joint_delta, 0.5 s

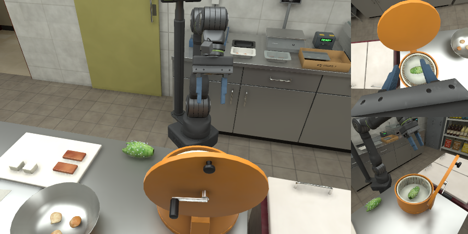R joints 33 2 66 -1 78 1, 429 -270 526, 46 -31 -83, -56 -83 0, 56. Camera 924 -699 951, -68 42 -60, 53 85 0

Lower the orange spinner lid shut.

R508502494499490504500
